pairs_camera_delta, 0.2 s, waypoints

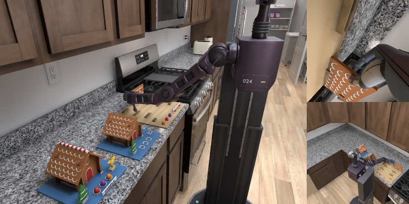R -146 -31 1445, 40 -11 91, -92 -2 40, 7, tips 13 28 105, 18 48 106, 3 49 106, -11 48 102, -23 51 92. Base. Camera 1544, -1 -91 -41

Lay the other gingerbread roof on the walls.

position x=-1 y=+0 z=+0 rotation rx=+0.0 ry=+0.0 rz=+0.1 grip=-7 thumb thumb_x=+0 thumb_y=+5 thumb_z=+0 index index_x=+0 index_y=-6 index_z=+0 middle middle_x=+0 middle_y=-6 middle_z=+0 ring ring_x=+1 ring_y=-6 ring_z=+0 little little_x=+0 little_y=-6 little_z=+0 | base forward=+0 left=+0 turn_left=+0.0
